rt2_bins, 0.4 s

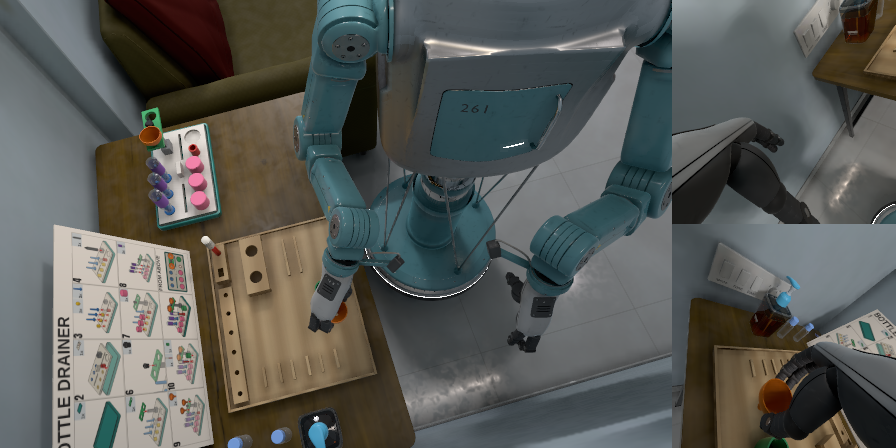R 408 -296 846, 0 0 -100, 82 -58 0, 42, tips 15 16 124, 24 74 125, 6 73 125. L 421 37 881, -28 0 -96, -96 0 28, 96, tips 15 12 123, 21 -106 124, 4 -106 125. Base. Camera 592 -231 1717, -39 -6 -92, 1 100 -7

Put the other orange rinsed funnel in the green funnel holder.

0 84 57 148 128 128 128 182 128 128 128 128 128 128 128 127 128 128 128 128 128 128 128 0 128 128 128 128 128 128 128 128 128 128 128 128
